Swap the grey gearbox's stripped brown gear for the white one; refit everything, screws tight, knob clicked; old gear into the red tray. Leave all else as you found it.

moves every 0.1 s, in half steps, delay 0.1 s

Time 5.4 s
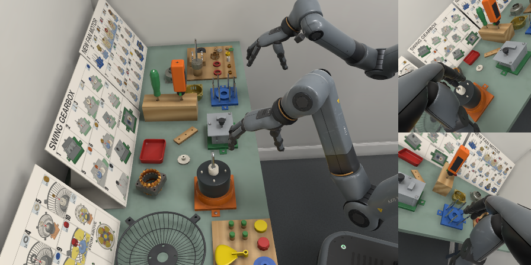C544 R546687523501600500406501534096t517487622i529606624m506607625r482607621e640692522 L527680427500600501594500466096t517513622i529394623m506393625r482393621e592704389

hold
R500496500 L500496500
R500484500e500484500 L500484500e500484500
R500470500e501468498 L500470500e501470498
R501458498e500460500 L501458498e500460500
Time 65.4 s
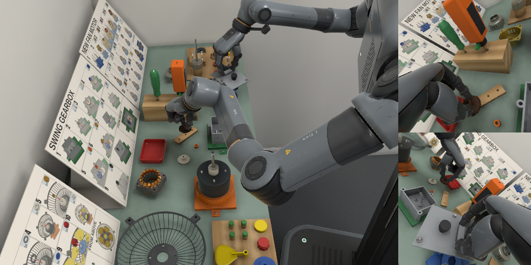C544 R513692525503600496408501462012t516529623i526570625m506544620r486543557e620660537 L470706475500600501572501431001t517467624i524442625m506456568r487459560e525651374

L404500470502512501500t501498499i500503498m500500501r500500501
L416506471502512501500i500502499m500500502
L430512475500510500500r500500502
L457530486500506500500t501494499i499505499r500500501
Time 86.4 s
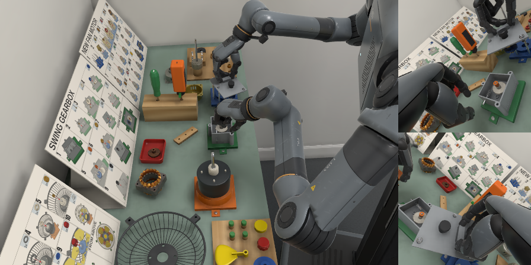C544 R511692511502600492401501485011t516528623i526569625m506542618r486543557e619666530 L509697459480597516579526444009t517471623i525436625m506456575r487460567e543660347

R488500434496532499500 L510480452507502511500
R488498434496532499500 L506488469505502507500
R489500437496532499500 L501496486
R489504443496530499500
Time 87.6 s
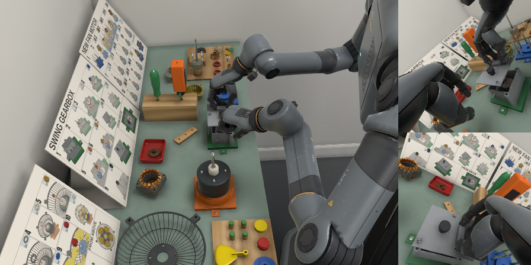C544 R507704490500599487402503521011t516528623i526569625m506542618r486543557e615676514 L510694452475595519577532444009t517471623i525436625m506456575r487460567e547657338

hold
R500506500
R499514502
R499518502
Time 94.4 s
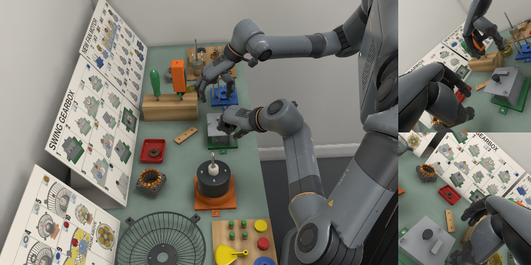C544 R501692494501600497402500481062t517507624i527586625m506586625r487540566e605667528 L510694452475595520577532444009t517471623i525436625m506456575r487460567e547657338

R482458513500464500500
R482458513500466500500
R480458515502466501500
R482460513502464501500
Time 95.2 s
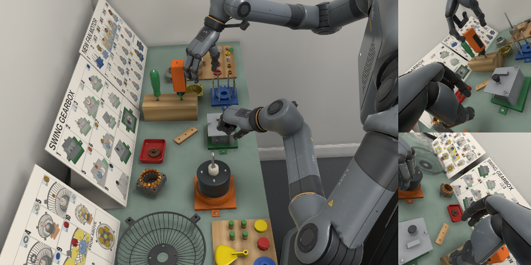C544 R492675500500600500426500433062t517507624i527586625m506586625r487540566e589653538 L510694452475595520577532444009t517471623i525436625m506456575r487460567e547657338

R480476515501466498500
R474478520502466501500
R469480524502466501500
R466486527500464500500
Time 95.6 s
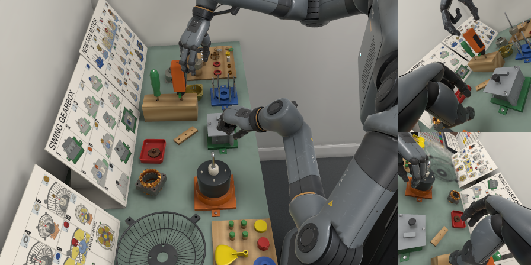C544 R487669504500600500446500416062t517507624i527586625m506586625r487540566e579647538 L510694452474595519577532444009t517471623i525436625m506456575r487460567e547657338

R464492530500464500500
R464498530500466500500
R465500528500466500500
R466500527502466501500
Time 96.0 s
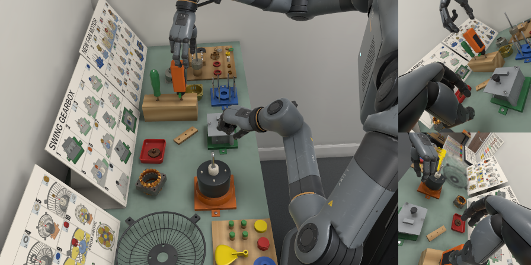C544 R479668510500600500472500404062t517507624i527586625m506586625r487540566e566638534 L510694452474595519577532444009t517471623i525436625m506456575r487460567e547657338

R469502524502470501500
R477502520502478501500
R484500513500486500500
R494500508500492500500
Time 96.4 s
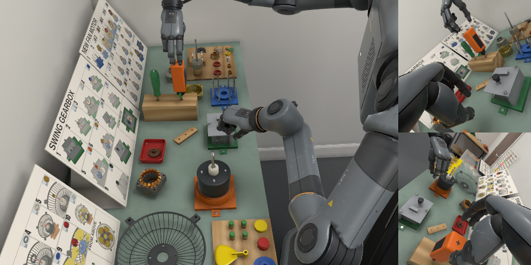C544 R473668515500600500492500400062t517507624i527586625m506586625r487540566e556631528 L510694452475595519577532444009t517471623i525436625m506456575r487460567e547657338

hold
R500498500
hold
hold
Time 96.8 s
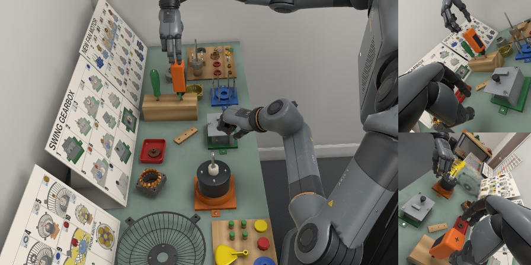C544 R472668516500600500494500400062t517507624i527586625m506586625r487540566e556630528 L510694452475595520577532444009t517471623i525436625m506456575r487460567e547657338

hold
R500516500
R500534500
R498548499
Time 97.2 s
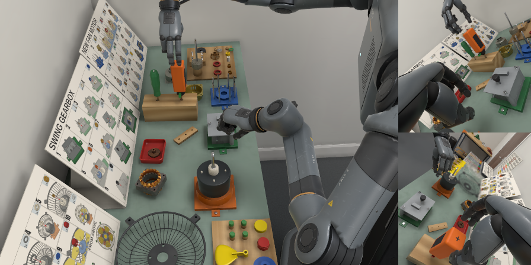C544 R472672516500600500494500400062t517507624i527586625m506586625r487540566e556631527 L510694452475595520577532444009t517471623i525436625m506456575r487460567e547657338

R498554499501502498500
R500556497
R498552499t500504500i500498500m500497500
R498542499t500506500i500495500m500495500
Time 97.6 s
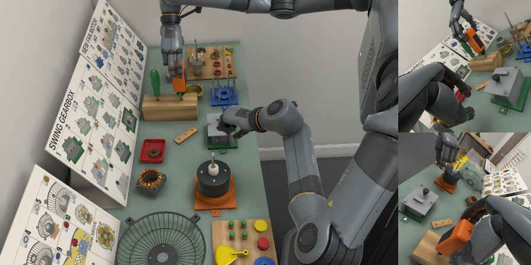C544 R472684515501600500493500400061t517508624i527585625m506585625r487540566e555634525 L510694452475595519577532444009t517471623i525436625m506456575r487460567e547657338

R500530500t500506500m500495500
R500516500t500505500i500495500m500495500
Rt500504500i500495500m500495500
Rt500504500i500495500m500495500
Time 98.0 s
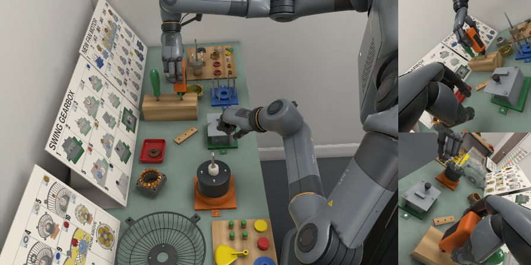C544 R472688515500600500493500400048t517515624i526579625m506579625r487540566e555635524 L510694452475595519577532444009t517471623i525436625m506456575r487460567e547657338

Rt500504500i500495500m500495500
Rt500504500i500495500m500495500
Rt500504500i500495500m500495500
Rt500499500i499495500m500500499
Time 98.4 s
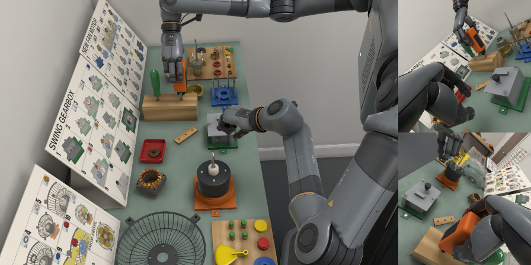C544 R472688515500600500493500400040t517518624i526574625m506573625r487540566e555635524 L510694452475595520577532444009t517471623i525436625m506456575r487460567e547657338

Rt500506499i500497499m500497499
Rt501520496i499492498m500491497r500500498
Rt503532491i499487496m500486495r500500497
Rt503534490i499484496m500485495r500500497
Rt504534490i499483496m500483495r500500497
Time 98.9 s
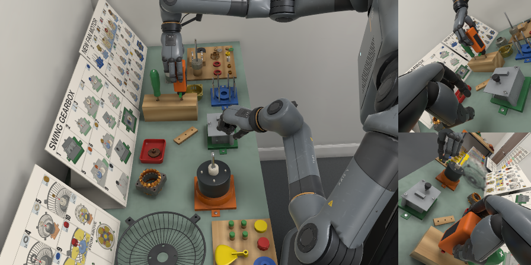C544 R472688515500600500493500400036t516520623i526572624m506572624r487540564e555635524 L510694452475595520577532444009t517471623i525436625m506456575r487460567e547657338

Rr500500497
Rr500500497
R500488500m500483494r500500497 L499498502503498500500t500507500i501494500
R500468500 L496494502508494499500t500512500i501488500
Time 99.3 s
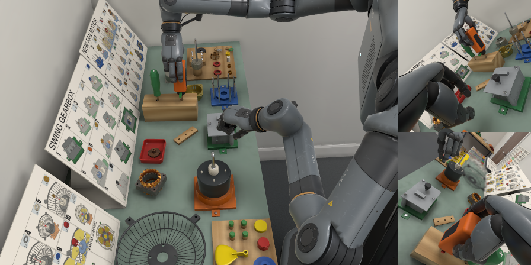C544 R472687515500600500493500400036t516520624i526572625m506572624r487540560e555635524 L510694452475595520577532445011t517472623i525434625m506456575r487460567e548657338

R500446500r500501498 L492490504517490495500t500516500i502484500e507504498
R503430500 L489486504522486492500t500517500i502483500
R501424498 L486484504525482492500t500518500i502484500
R501426498t504534489r500501499 L485482506527482491500
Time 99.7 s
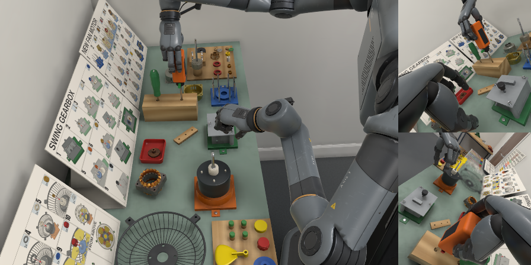C544 R472674515500600500493500400036t516520624i526572625m506572624r487541558e556632526 L508691453477592532584536459042t517493623i527413625m506456575r487460567e550659337

R503438492498504499500 L485484506529482490500
R507454482498510499500 L485484509527482491500t500502500
R512470472500520500500r500501499 L485484509527482491500
R516486464500530500500 L487482507527480491500e523518510
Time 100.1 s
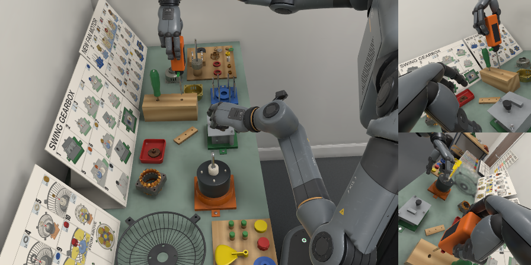C544 R473664512500600500485500401036t516520624i526572625m506572624r487542557e558633529 L504687456478585548591536479051t517500623i528409625m506456575r487460567e556663338

R518492458500534500500e541534522 L487482507527480491500
R518494455500534500500e539532518 L487484507527482491500
R518496455500534500500e536530513 L485486506527482491500
R516496454500534500500 L487484507527482491500
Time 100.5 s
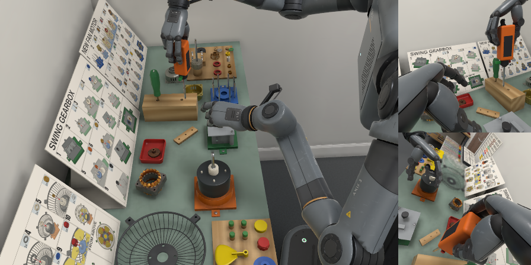C544 R477663502500600501459501409036t516520624i526572625m506572624r486543557e567640533 L501683458476575562595531499051t517500623i528409625m506456575r487460567e561668342

R517496452500534500500 L485484509527482491500
R519496454499536502500 L485484509527480491500
R518496455497536500500 L488484508527480491500
R518496455498534499500 L488484508527482491500
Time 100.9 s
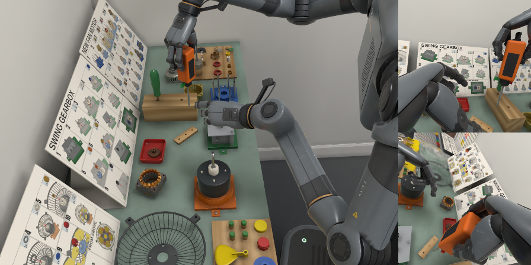C544 R480662492500600500436500423036t516520624i526572625m506572624r486543557e573646534 L497679460471562573596523519051t517500623i528409625m506456575r487460567e568673347

R517496452500534500500 L487484510529482490500e523518529
R517496452500534500500 L485484509529482490500e521518532
R518496455500534500500 L487484507527482491500e524518534
R518496458500532500500 L488486508525482492500e523516536
